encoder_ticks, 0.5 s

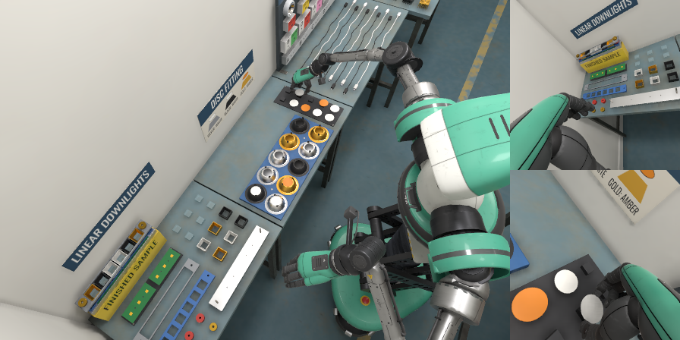R joints 49 89 -81 59 147 -30 -58, 386 -697 34, 2 -1 -100, 100 -10 2, 23, tips 15 21 124, 15 73 125, 6 44 72, -10 40 64, -21 39 58. L joints 76 62 -35 128 73 -106 53, 413 220 386, 0 0 -100, -100 0 0, 96, tips 15 12 123, 21 -106 124, 4 -106 125, -13 -107 122, -28 -104 102. Torso joints 291. Base. Camera 488 451 1318, 7 -49 -87, -100 -2 -7
2601,3059,1128,2724,3724,1712,1390,23,15,21,124,15,73,125,6,44,72,-10,40,64,-21,39,58,2912,2749,1645,3509,2880,840,2646,96,15,12,123,21,-106,124,4,-106,125,-13,-107,122,-28,-104,102,291,0,0,2048

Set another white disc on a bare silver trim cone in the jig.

2584,3147,1219,2984,3375,1767,1766,19,15,23,124,15,71,125,6,44,72,-10,40,64,-21,39,57,2913,2748,1644,3509,2879,839,2646,96,15,12,123,21,-106,124,4,-106,125,-13,-107,122,-28,-104,102,291,0,0,2048
